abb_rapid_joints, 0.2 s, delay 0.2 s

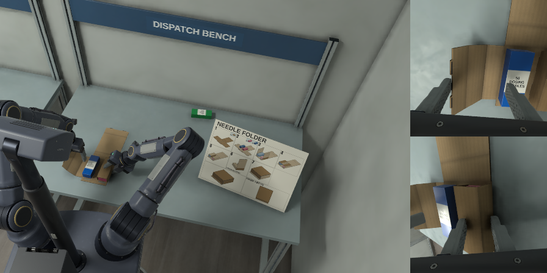R joints 25 55 32 113 -25 13 26, 434 -33 32, 11 63 -77, -12 -76 -64, 36. L joints -16 43 -8 103 -18 39 15, 459 126 68, -1 -4 -100, -17 -99 4, 80. Torso joints 574. Base. Camera -514 -381 1462, 64 -4 -77, 3 -100 8
T_ROB_R: MoveAbsJ [25.2,55.0,31.7,113.4,-25.1,12.9,25.6], vmax, fine, tool0;
T_ROB_R: g_MoveTo 35.6;
T_ROB_L: MoveAbsJ [-15.6,42.7,-8.4,103.1,-18.4,39.1,14.6], vmax, fine, tool0;
T_ROB_L: g_MoveTo 80.3;
Set_torso [574.3];
Set_base [0.0,0.0,0.0];

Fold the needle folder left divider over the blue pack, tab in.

T_ROB_R: MoveAbsJ [23.7,55.2,30.3,113.2,-25.2,12.5,26.3], vmax, fine, tool0;
T_ROB_R: g_MoveTo 34.7;
T_ROB_L: MoveAbsJ [-10.4,46.6,-8.8,102.7,-19.1,34.1,10.8], vmax, fine, tool0;
T_ROB_L: g_MoveTo 80.2;
Set_base [0.0,-0.1,0.0];
